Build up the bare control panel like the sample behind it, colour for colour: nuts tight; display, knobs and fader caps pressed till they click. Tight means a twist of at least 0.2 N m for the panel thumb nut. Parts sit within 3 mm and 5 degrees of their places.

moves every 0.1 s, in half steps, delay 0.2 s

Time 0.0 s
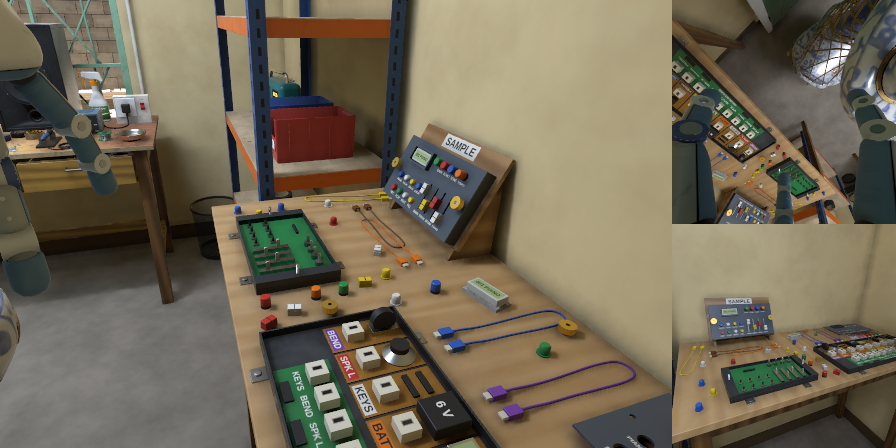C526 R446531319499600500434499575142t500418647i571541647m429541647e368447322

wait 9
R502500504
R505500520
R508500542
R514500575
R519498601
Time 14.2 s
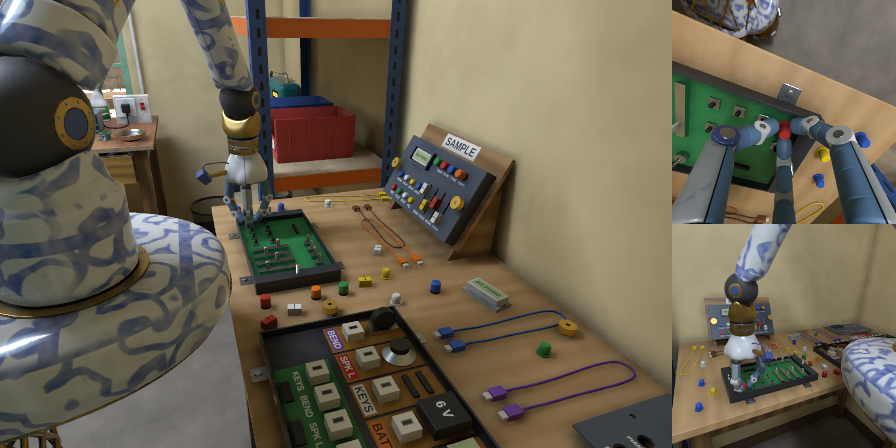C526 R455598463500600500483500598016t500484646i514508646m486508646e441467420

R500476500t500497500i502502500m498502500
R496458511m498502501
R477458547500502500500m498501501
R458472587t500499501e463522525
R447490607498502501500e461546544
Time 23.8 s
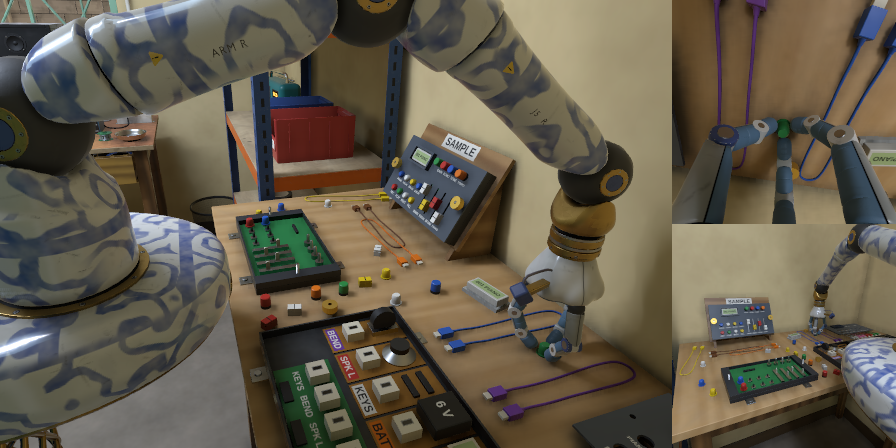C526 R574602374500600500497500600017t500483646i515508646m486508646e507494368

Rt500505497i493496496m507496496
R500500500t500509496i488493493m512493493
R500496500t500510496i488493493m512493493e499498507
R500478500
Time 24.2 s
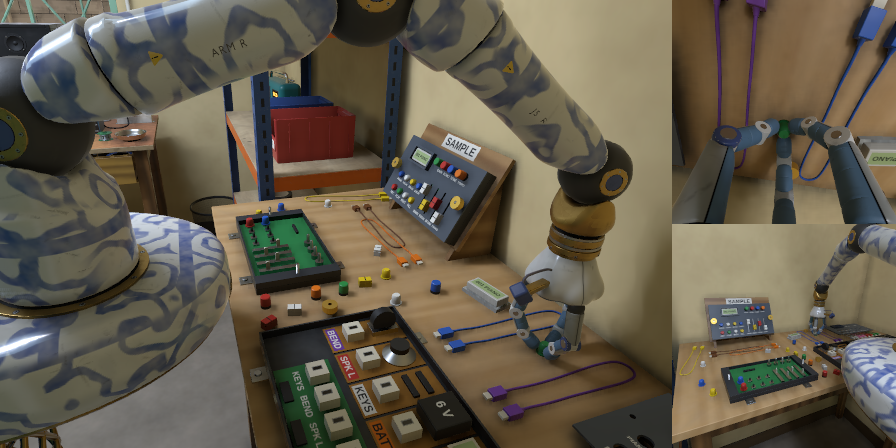C526 R574602374500600500497500600012t500486646i512507646m488507646e507494368

R495456504
R470442520
R442442541500502500500
R415464560
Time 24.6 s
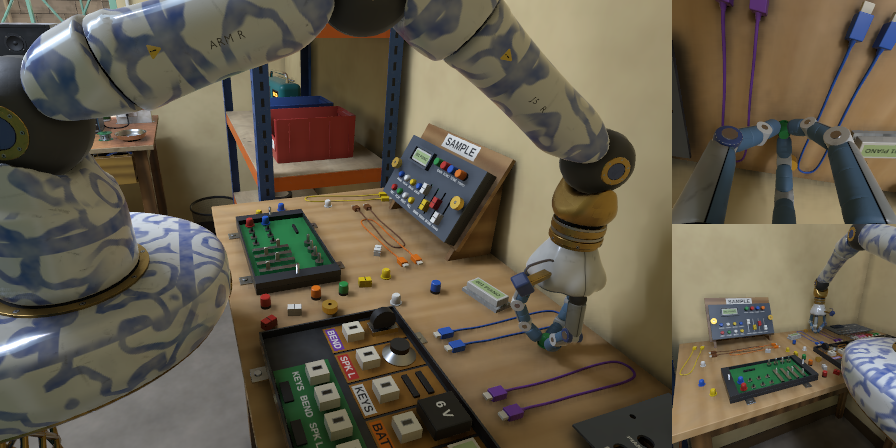C526 R574597374500600500497500600010t500487646i511506645m489507646e506490368

R398488572
R390498578
R388500578
R388500578
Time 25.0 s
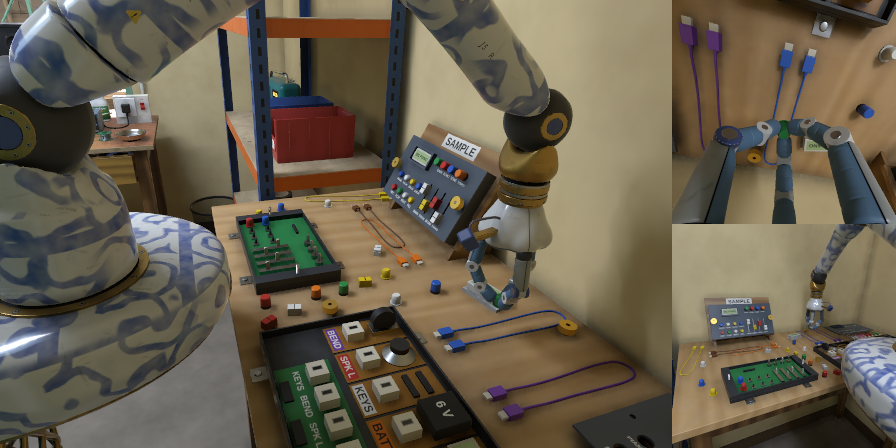C526 R557589386501600500498500600010t500487646i511506645m489507646e495474375

R391500579501502502500
R392500577e443472549
R390500578
R388498578
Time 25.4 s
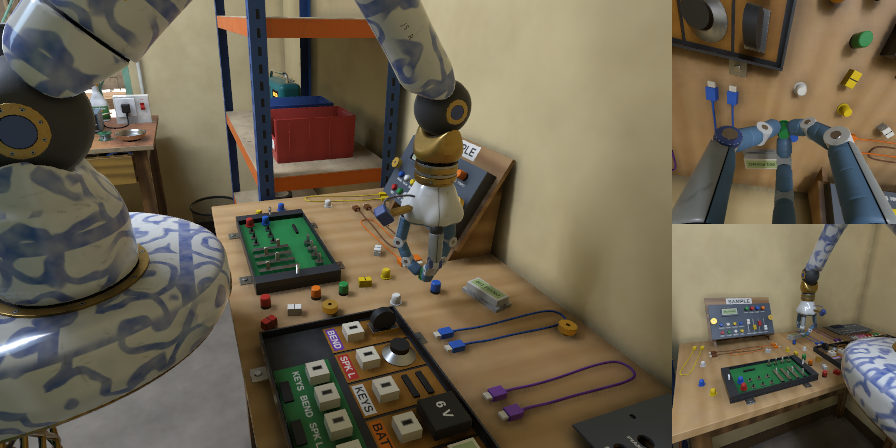C526 R533589403501600500498500600010t500487646i511506645m489507646e484464384

R390498578
R392500577501502502500
R390500578
R390500578
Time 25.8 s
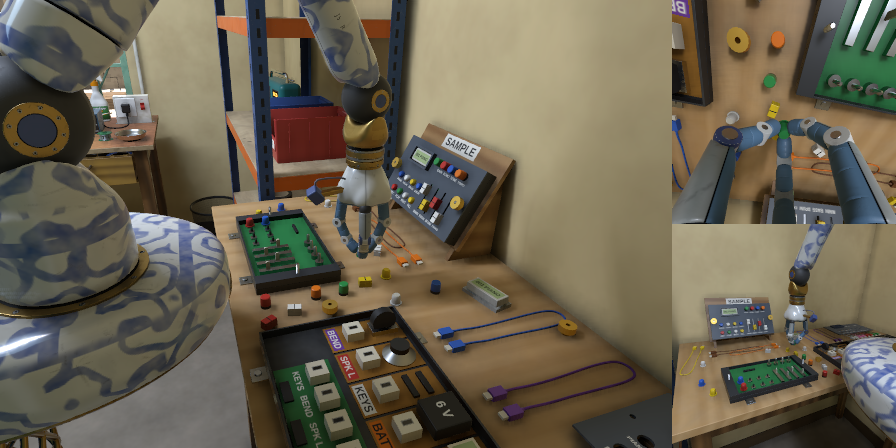C526 R509589420501600500499500600010t500487646i511506645m489507646e470459395

R390500578
R390500578
R392500577501502502500
R395500573
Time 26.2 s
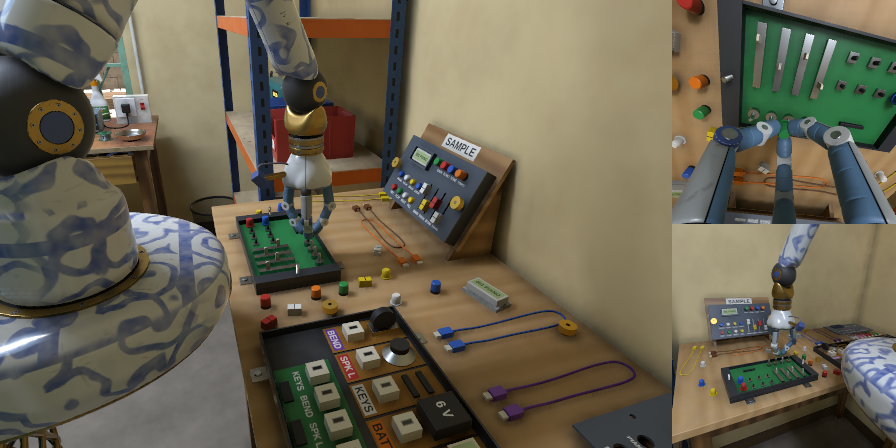C526 R485589437501600500500500600010t500487646i511506645m489507646e456458404

R403502567
R429514547
R459522527501500502500
R485516511
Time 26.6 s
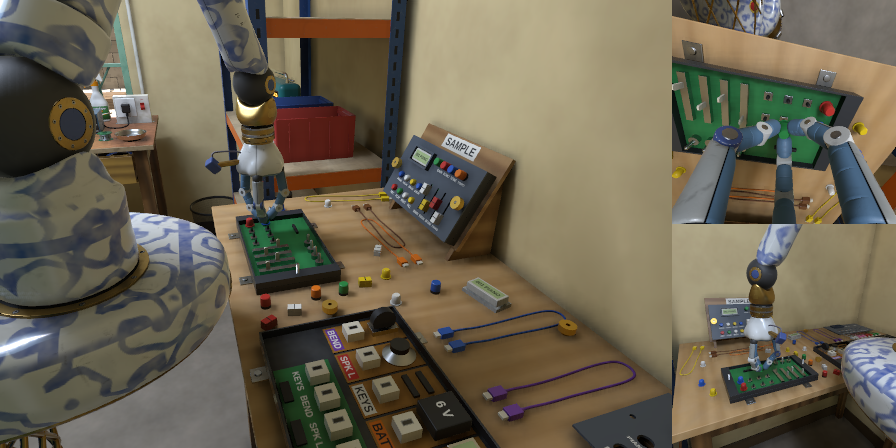C526 R463589453501600500501500600010t500487646i511506645m489507646e443459412

hold
hold
hold
hold
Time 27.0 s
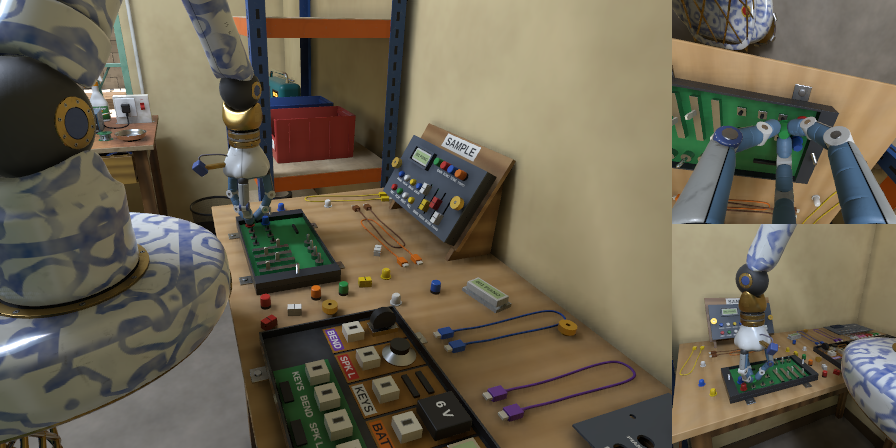C526 R457592457500600500501500600010t500487646i511506645m489507646e440462415

R500500500
R499504498
R501510497
R501516497
R501516497
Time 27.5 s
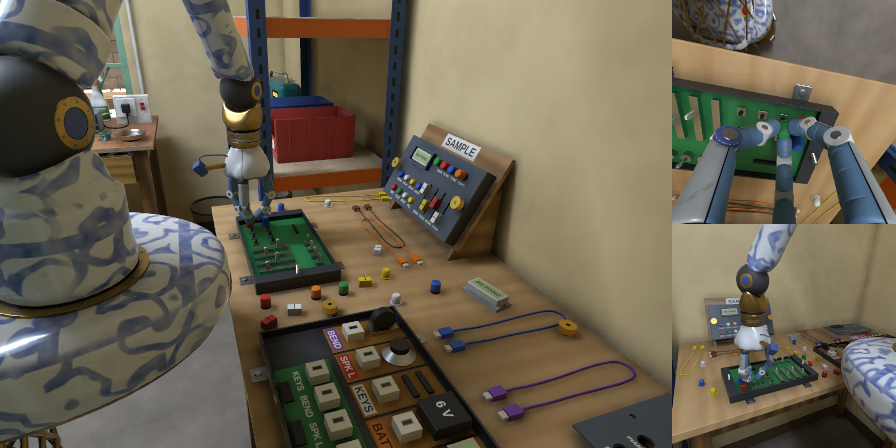C526 R457593457500600500501500600010t500487646i511506645m489507646e441462415

R500514500
R500512500
R500508500
R500504500
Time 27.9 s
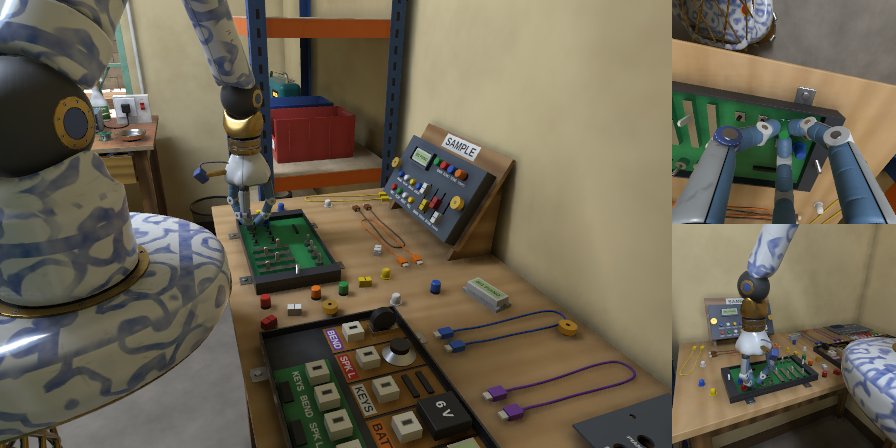C526 R457596457500600500501500600010t500487646i511506645m489507646e441464417

hold
hold
Rt500505498i495497497m506496497
Rt500500499i499500500m501500500
Rt500499500i501500500m499500500
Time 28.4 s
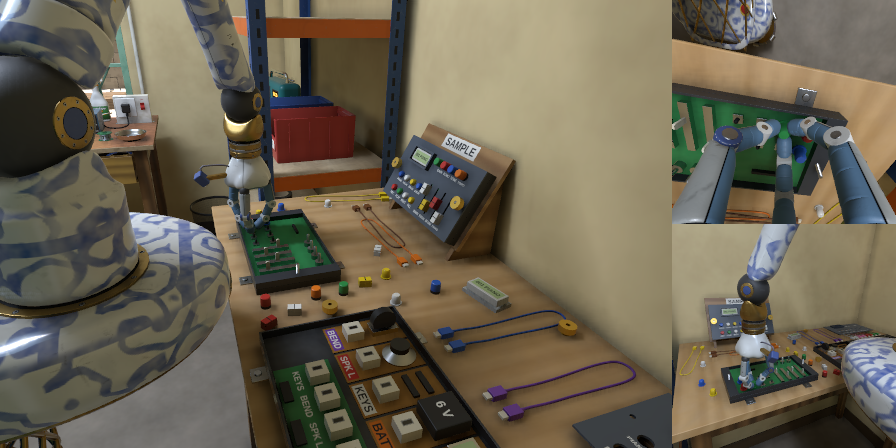C526 R457597457500600500501500600010t500487646i511506645m489507646e442465418

Rt500498500i501501500m499501500
Rt500498500i502501500m498501500
Rt500498500
hold
Rt500498500i501501500m498501500
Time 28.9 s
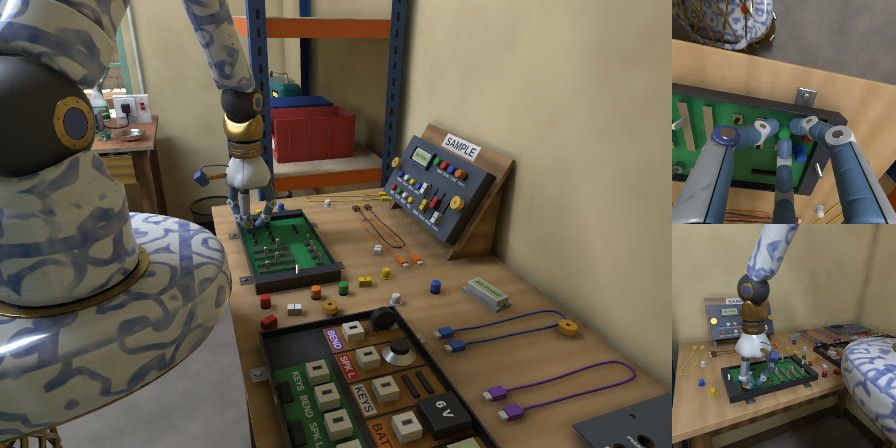C526 R457598457500600500501500600015t500484646i514508646m487508646e442465418

R502486499t500497500i502502500m497502500
R503466497i503502500e487478482
R524458480t500498501i502501501
R560464453
R590478431m499500500
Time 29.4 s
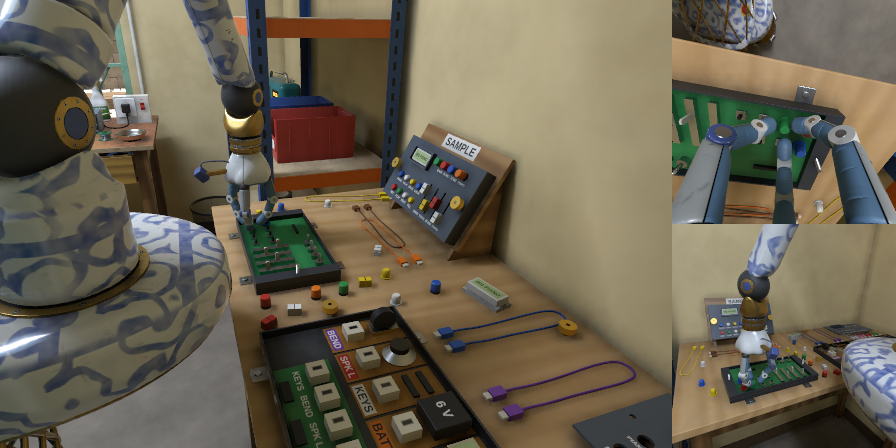C526 R458594456500600500501500600021t500481646i516509646m484510646e441463416

R603492421
R607498417
R609500416
R609500416
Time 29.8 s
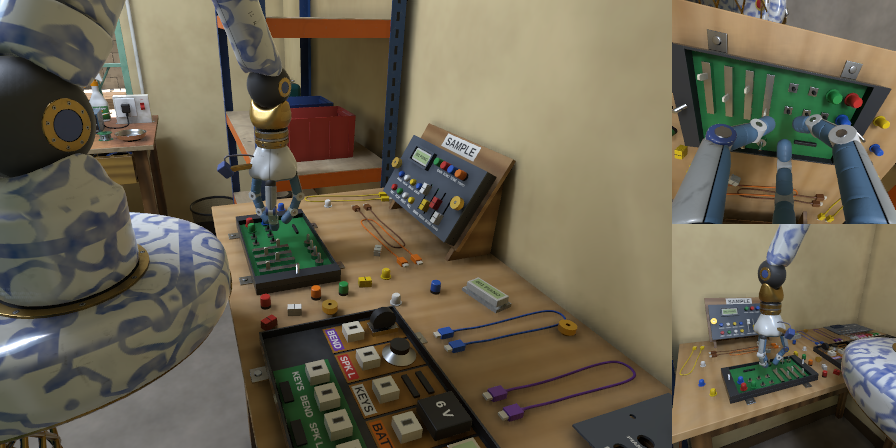C526 R475589443500600500501500600023t500480647i517510647m483510646e451458407

R607500417
R606500418499500498500
R607500417
R606500418e552516464
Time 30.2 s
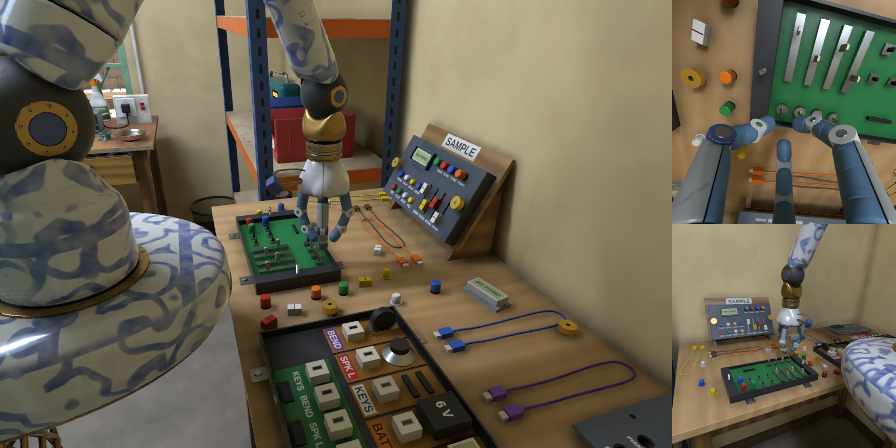C526 R498589425499600500501500600023t500480647i517510647m483510646e465457397

R601504422e549520467
R578516439e547524472
R544532465
R516532486
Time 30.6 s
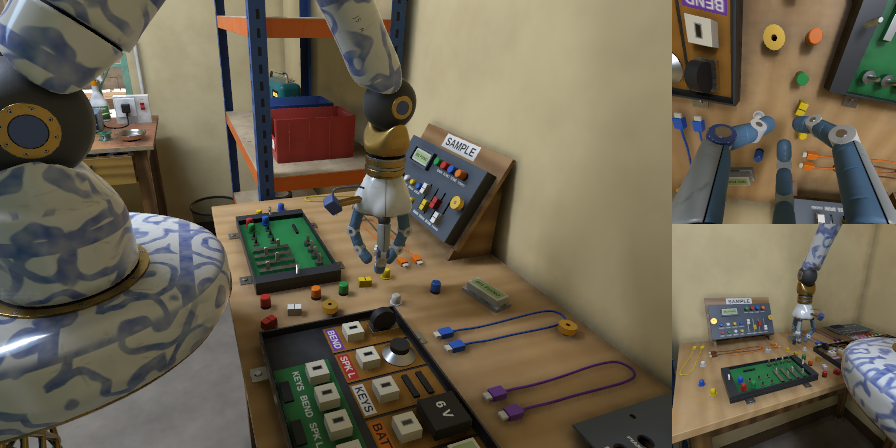C526 R521589407499600501501499600023t500480647i517510647m483510646e478461387

R503516497
R500504500499500498500
hold
hold
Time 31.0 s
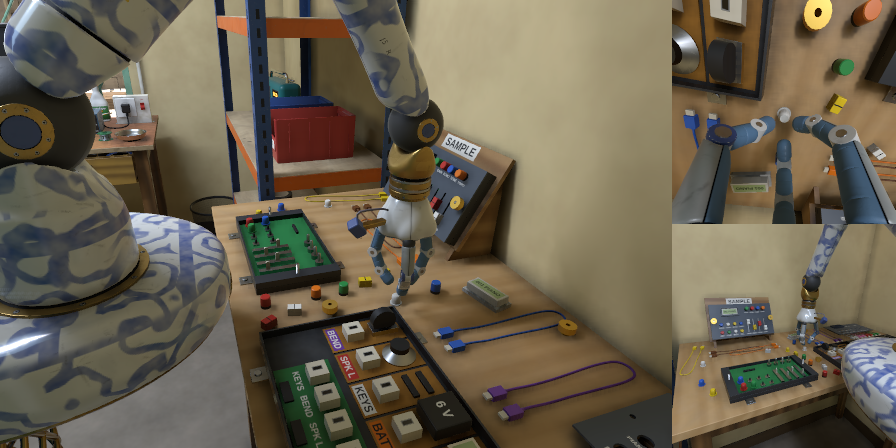C526 R527595402499600500501500600023t500480647i517510647m483510646e484465386

R496510500
R491524500
R494530501
R497528499t500503500i497498500m502499501
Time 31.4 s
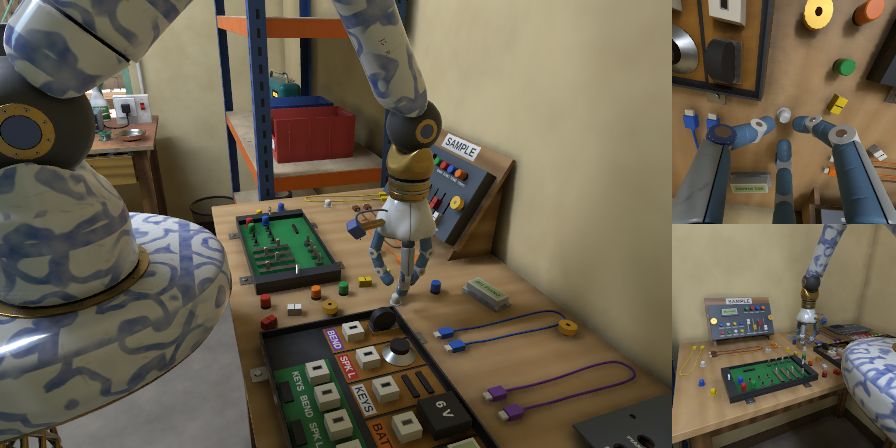C526 R527596402500600500501500600023t500480647i517510647m483510646e484466386

R500516500t500505500i495497500m504498501
Rt500506500m504498500
R498500501t500505500i496498500m505497500
Rt500503499i495497498m505497498
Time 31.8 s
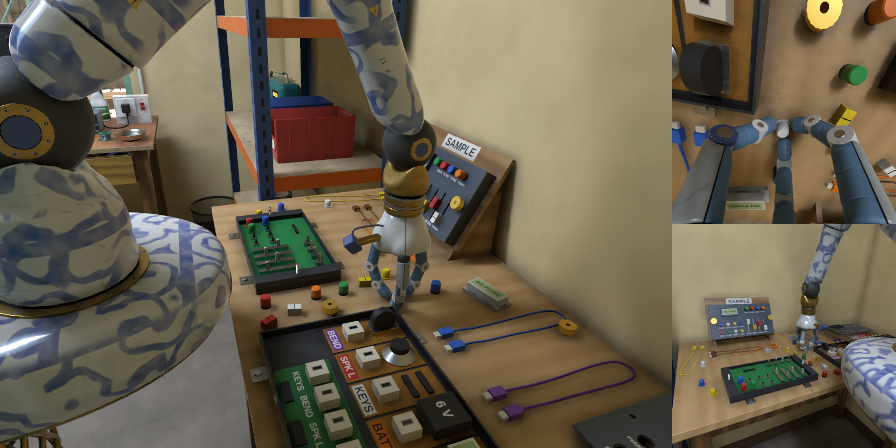C526 R526602402500600500501500600019t500483647i515508647m484509647e486469387

Rt500507497i490494495m510494495
Rt500510494i486492491m514492491
Rt500510494
R500496500
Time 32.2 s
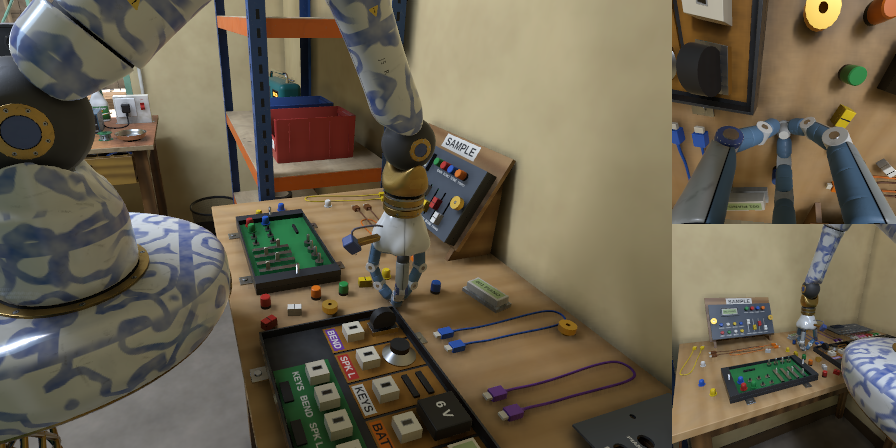C526 R525602402500600500501500600011t500486647i511506647m488507647e486469388

R500478500t500510495i488493493m512493493
R496458502
R473444519
R445442540
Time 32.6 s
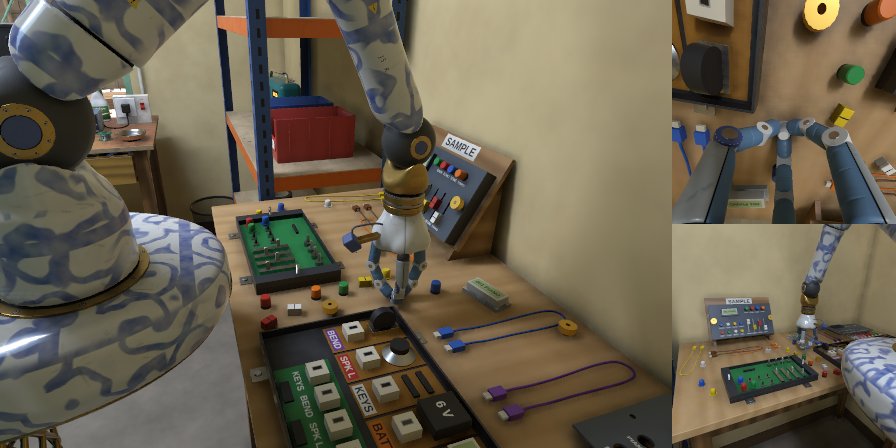C526 R526600403500600500501500600010t500487646i511506646m489507646e485468387

R419464558
R403488572
R396498577
R394500576
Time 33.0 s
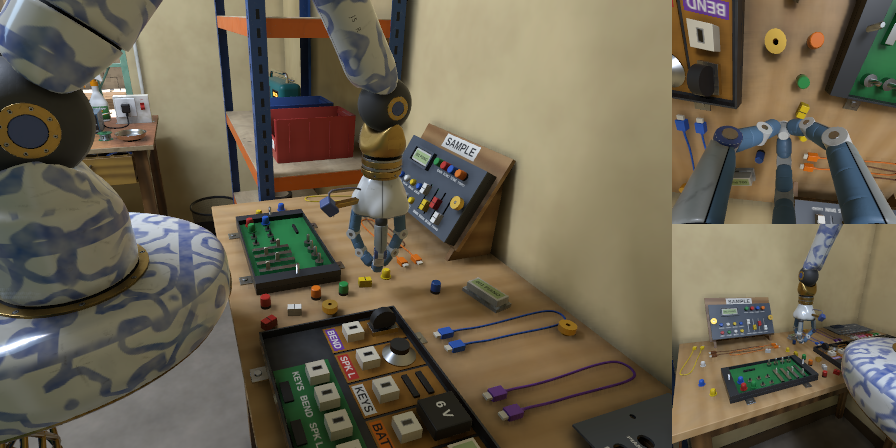C526 R515589410501600500501500600010t500487646i511506646m489507646e474459389

R394500576
R394500576
R394500576501500502500
R396500575
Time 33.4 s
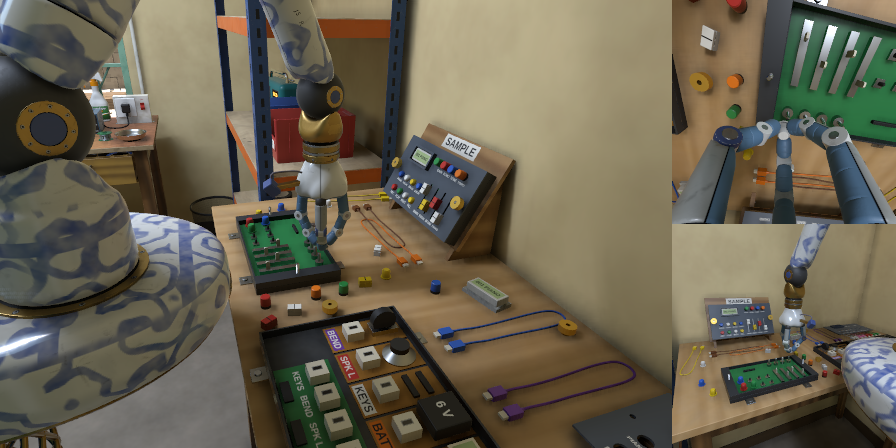C526 R492589427501600500501500600010t500487646i511506646m489507646e461456399

R399500574e436508538
R407504566e441510535
R435514546501500502500e465516529
R466522526
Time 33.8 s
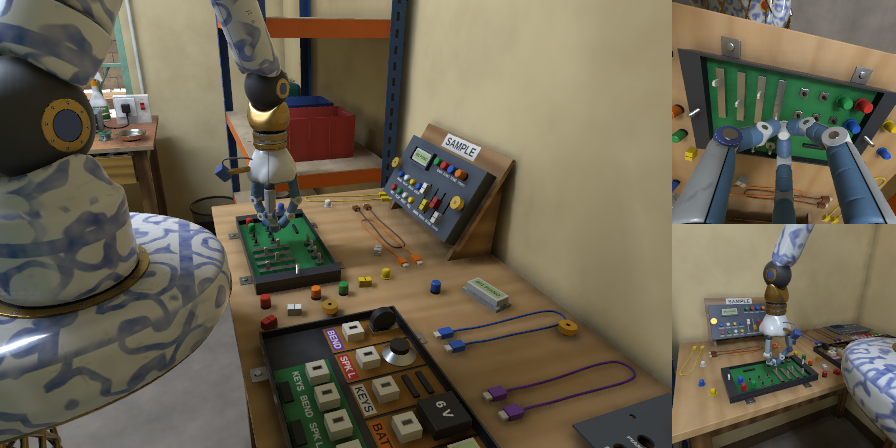C526 R469589444501600500501500600010t500487646i511506646m489507646e447457407

R487516510
hold
R499500498
Rm512492493
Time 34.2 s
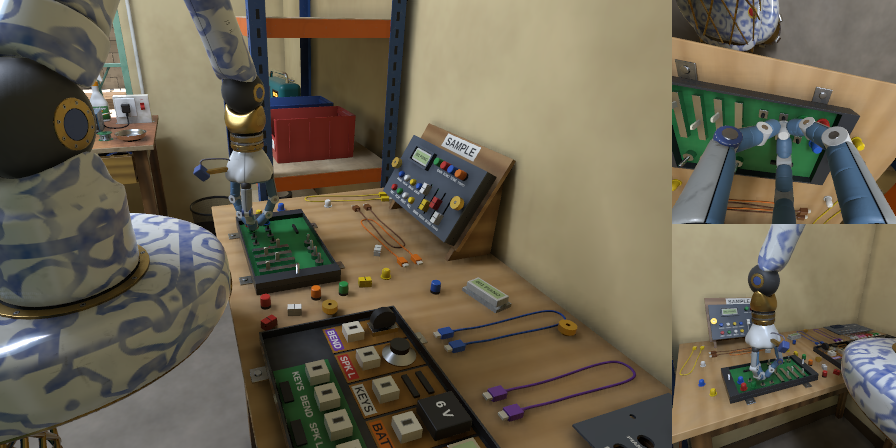C526 R460593451500600500501500600010t500487646i511506646m489507646e441460413

hold
R499508498
R499516498
R499518498
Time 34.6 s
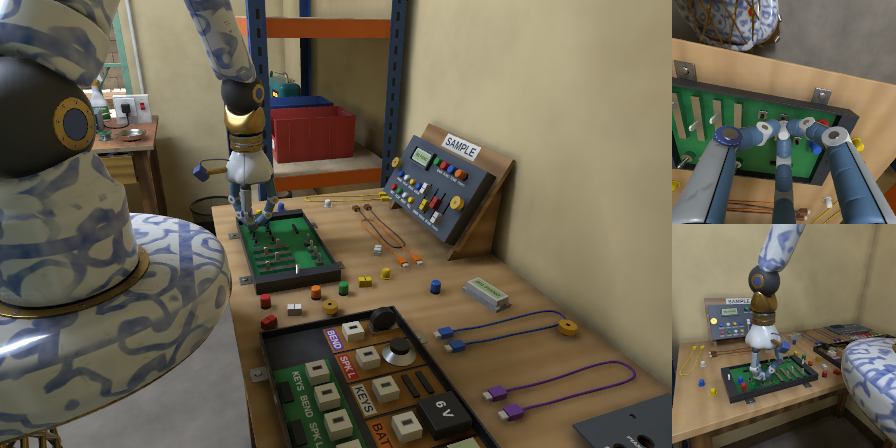C526 R460593451500600500501500600010t500487646i511506646m488506646e441460413

R500514500
R500512500
R500512500
hold
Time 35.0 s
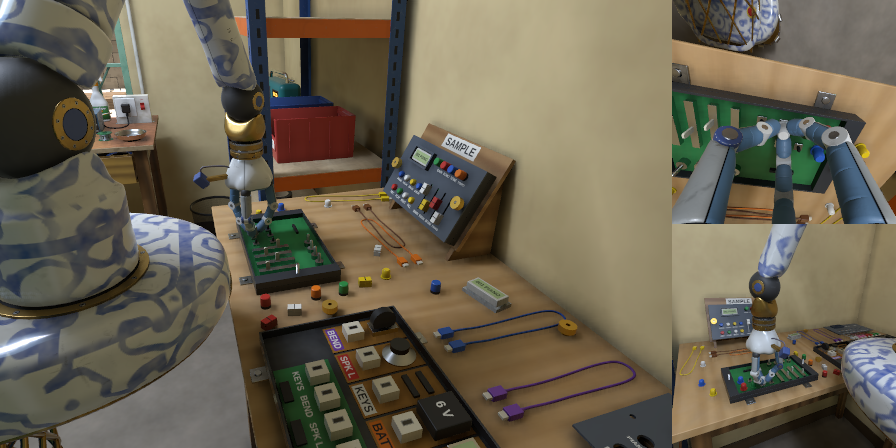C526 R459596450500600500501500600010t500487646i511506646m488506646e442462415

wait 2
Rt500507497i491495495m509494495
Rt500503499i497498499m503498499
Rt500499500i501500500m499500500
Rt500499500i501501500m499501500
Rt500498500i501501500m499501500
Rt500498500i502501500m498501500
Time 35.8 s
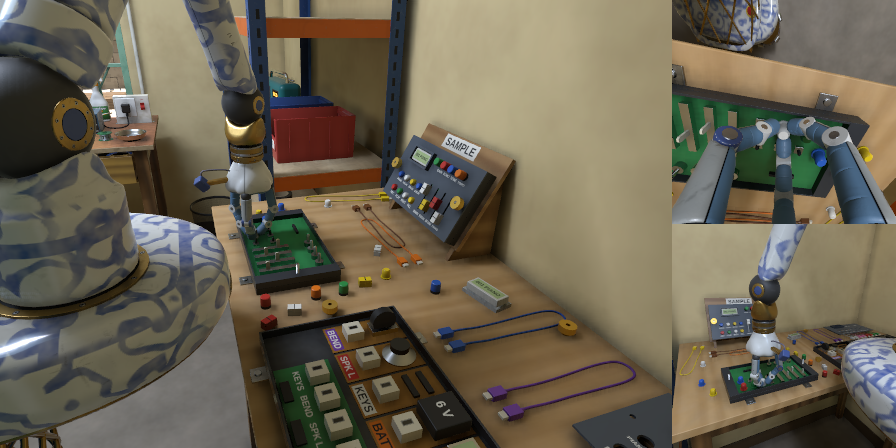C526 R459597450500600500501500600012t500485646i512506646m487507646e443463415

Rt500497500m498501500
Rt500498500i503502500
Rm498501500
Rt500499500
R500496500i501501500m499501500
R502480499i501501500
R504464505t500499500i502501500m499501500
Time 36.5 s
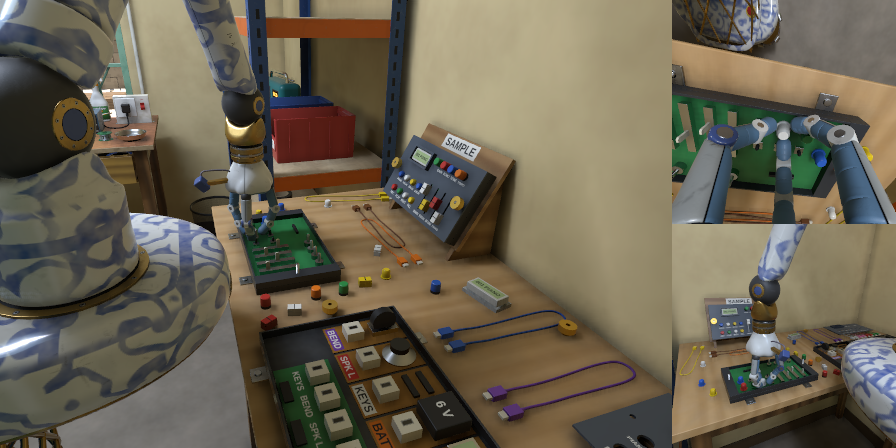C526 R459598450500600500501500600020t500482646i516508646m484509646e443463416

R523460531
R544466564t500499500i501501500
R560482585
R568494594
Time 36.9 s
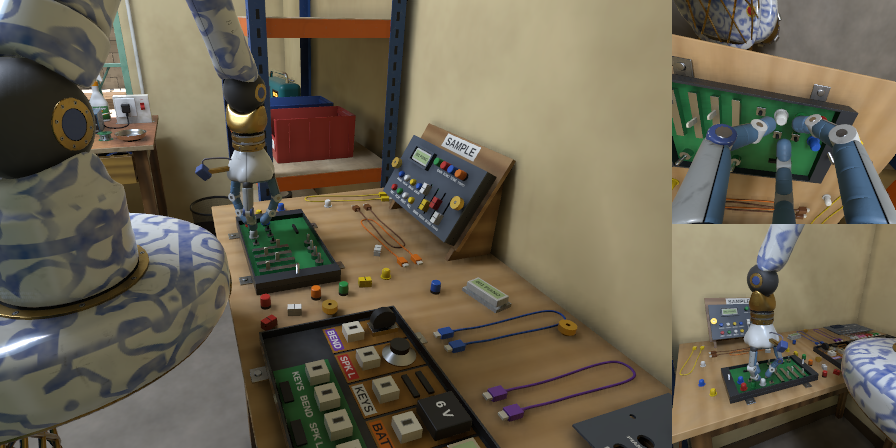C526 R461591453500600500501500600023t500481646i517509646m483510646e442461413

R571498600
R571500600
R571500600
R570502598
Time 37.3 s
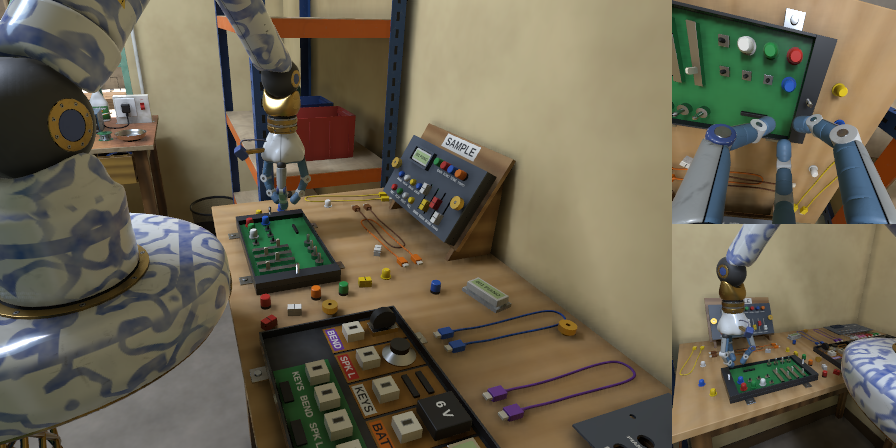C526 R476589473500600499501501600023t500480646i517510646m483510646e449471421

R567506595
R559514583
R537528554
R516536521
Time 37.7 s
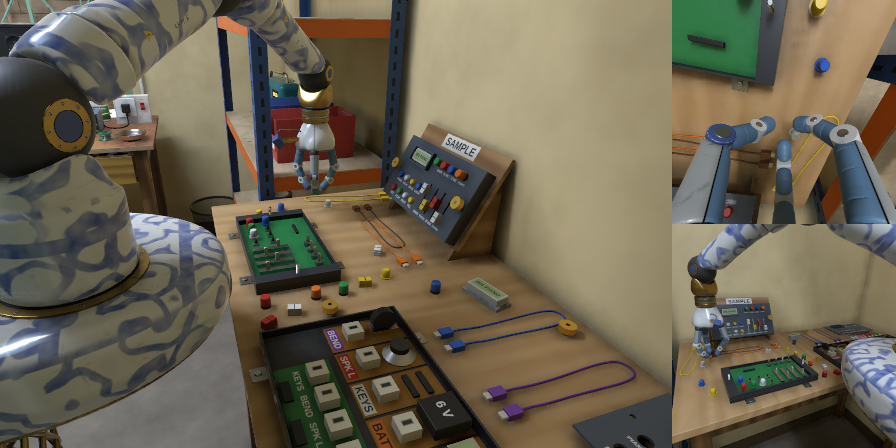C526 R491589495500600499501501600024t500480646i517510646m483510646e457491430

R503524507
hold
hold
hold
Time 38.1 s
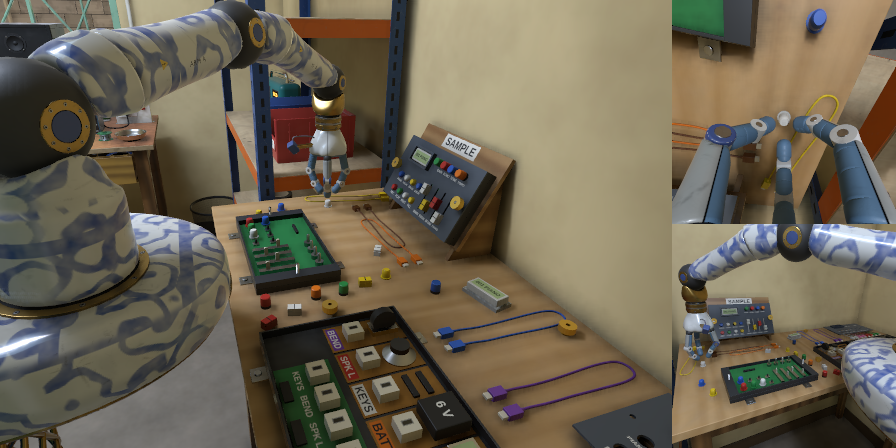C526 R496595502500600499501501600024t500480646i517510646m483510646e461506433

R500512500
R503526501
R503532501
R500528500t500502500i498499500m502499500
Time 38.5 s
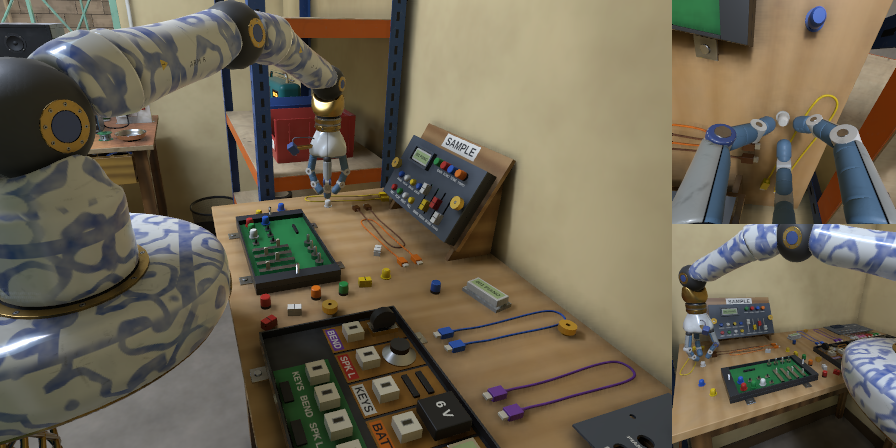C526 R496596502500600500501500600024t500480646i517510646m483510646e461507433

R500516500t500505500i496498500m504498500
hold
Rt500505500i496498500m504498500
Rt500504500i496497500m504498500
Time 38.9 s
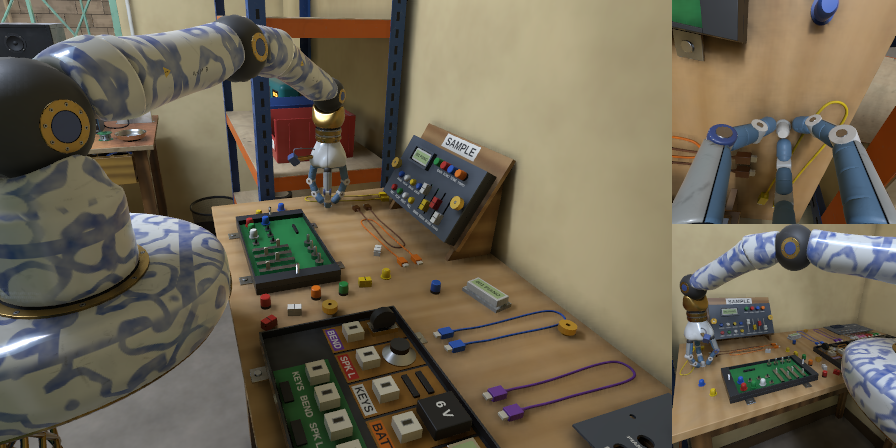C526 R496602502500600500501500600020t500482646i516509647m484509647e462511434

Rt500503499i496497498m504497498
Rt500506497i491495495m509495495
Rt500510495i487493492m513492492
R500496500t500510495
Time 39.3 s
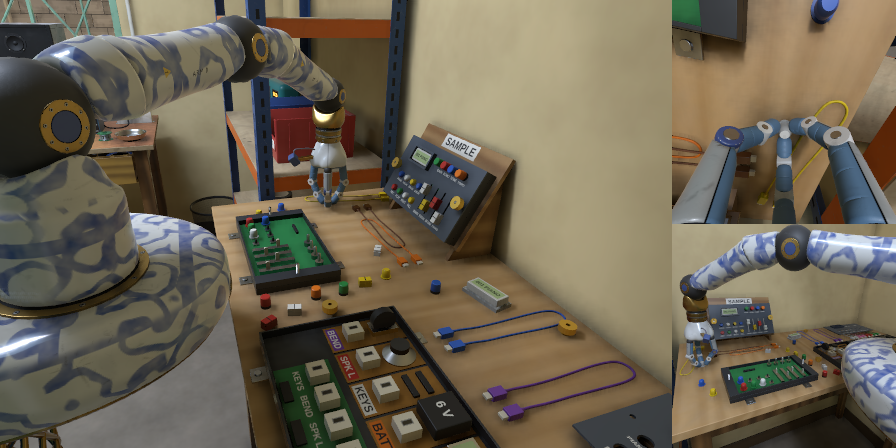C526 R496602502500600500501500600012t500487647i513507647m488507647e462511434

R500480500t500509495
R496460495
R480442474
R462438449e466378478
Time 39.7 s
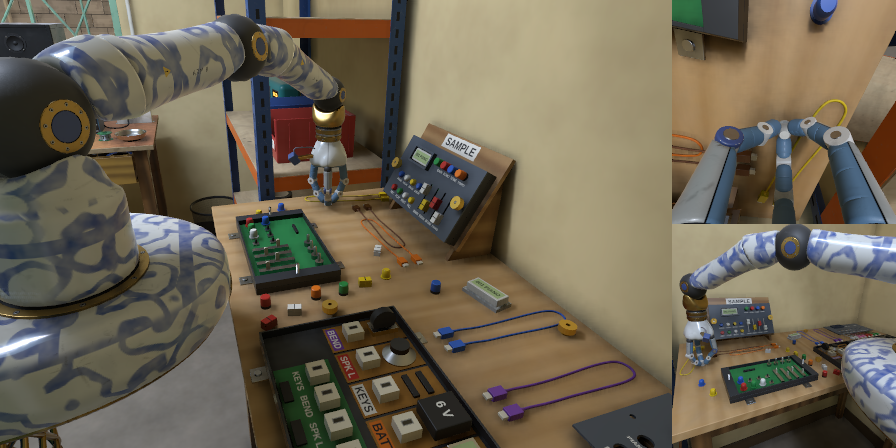C526 R496600502500600500501500600010t500488646i511507646m488506646e462510434

R443460422e455372468
R431486404
R425498396
R423500396
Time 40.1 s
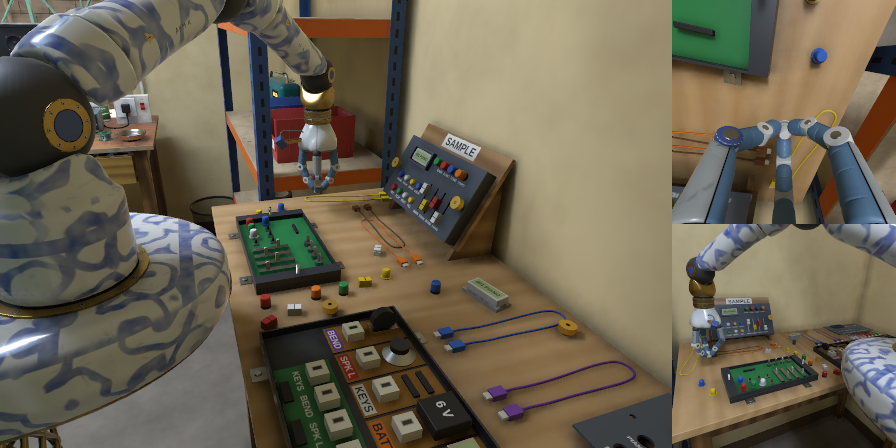C526 R489589492500600501501499600010t500488646i511507646m488506646e455487429

R426500399
R432504408
R454514435
R476522465
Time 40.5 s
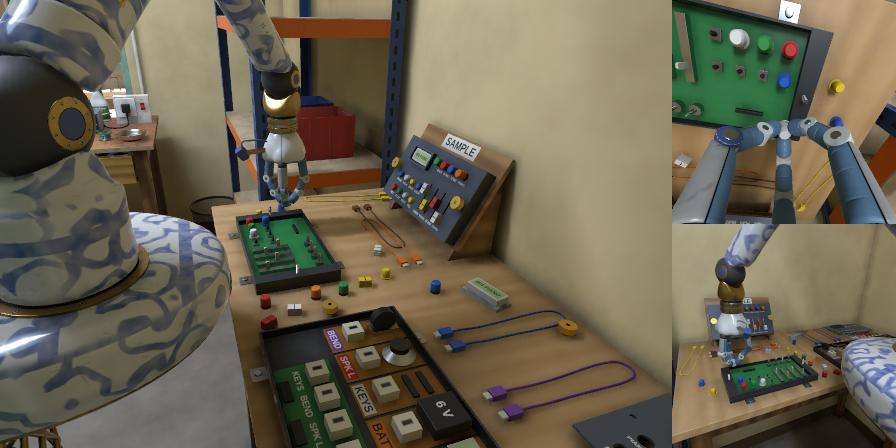C526 R472589469501600501501499600010t500488646i511507646m489506646e447467419

R490518487
R496506495
hold
hold
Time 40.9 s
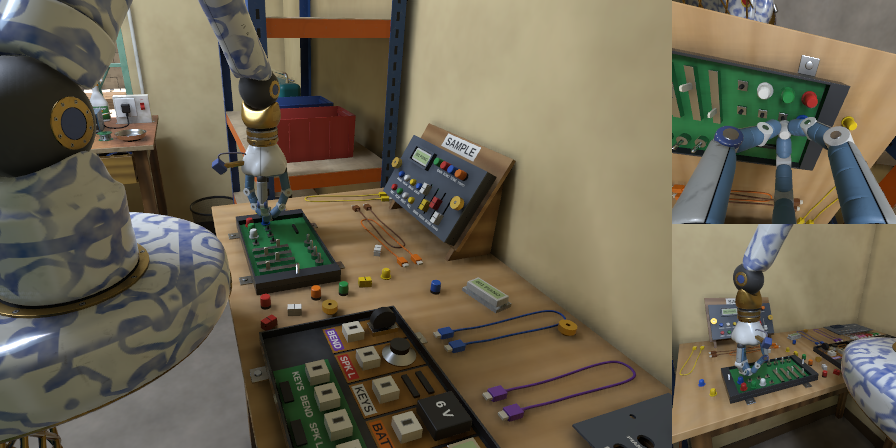C526 R465593460500600500501500600010t500488646i511507646m489506646e444464416

R504508498
R503516497
R502516499
R500514500
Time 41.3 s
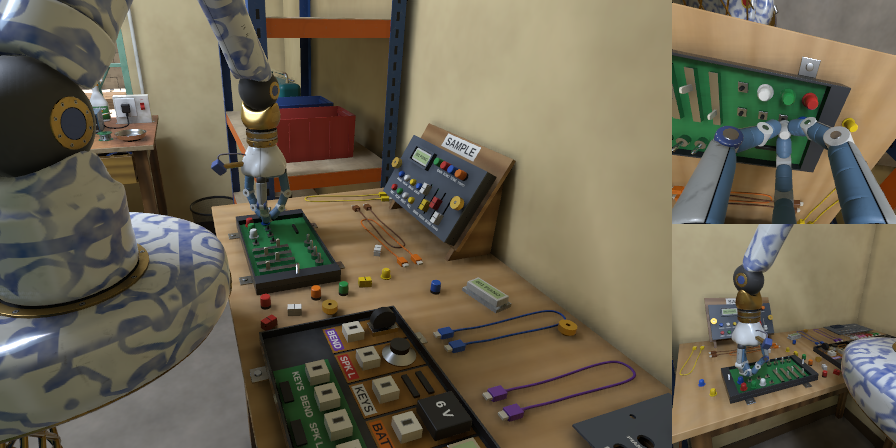C526 R465593460500600500501500600010t500488646i511507646m489506646e445465417

R500514500
R502512499
hold
hold
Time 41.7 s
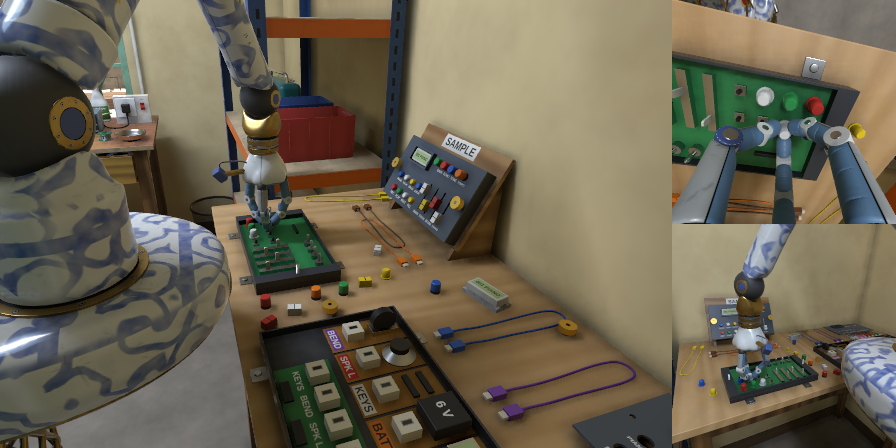C526 R465597459500600500501500600010t500488646i511507646m489506646e446467418

R500500500
hold
Rt500506497i492495495m509496495
Rt500502499i497498499m503498499
